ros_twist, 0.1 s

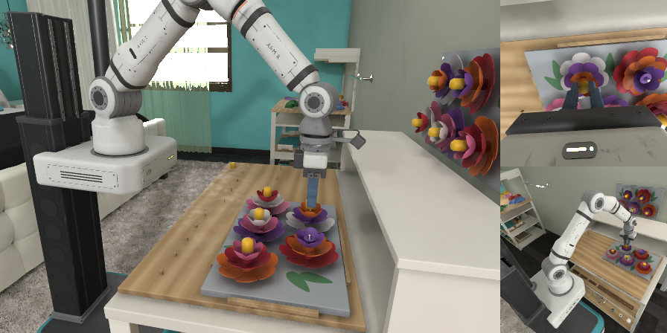R 681 -167 856, 0 1 -100, -2 -100 -1, 19. Base. Camera 647 -823 1148, -16 94 -32, 99 17 1

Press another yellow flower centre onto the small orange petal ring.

twist: {linear: {x: 0.003, y: 0.003, z: -0.025}, angular: {x: 0.00, y: 0.00, z: 0.00}}
gripper: {position: 0.009}
cmd_vel: {linear: {x: 0.000, y: 0.000}, angular: {z: 0.00}}
